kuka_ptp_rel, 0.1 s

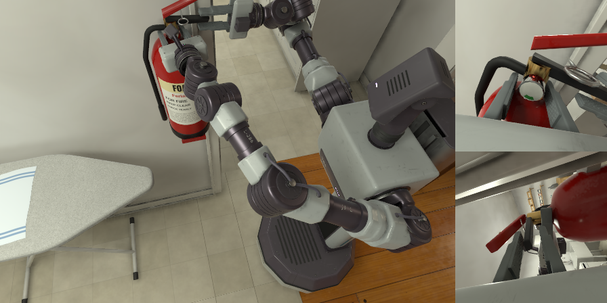R joints 152 86 -82 135 -67 -18 44, 449 -374 1385, 99 8 14, 14 1 -99, 30. L joints 115 -13 -79 58 -20 10 -71, 526 -391 1352, 19 -98 -10, -98 -19 3, 48. Torso joints 654. Camera 527 306 1863, -11 -49 -86, -97 23 0

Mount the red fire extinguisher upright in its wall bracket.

R: PTP_REL {A1 0.51, A2 0.45, A3 0.67, A4 0.70, A5 -0.92, A6 0.74, A7 0.59}
L: PTP_REL {A1 0.02, A2 0.95, A3 0.22, A4 1.39, A5 -0.24, A6 -0.41, A7 0.23}
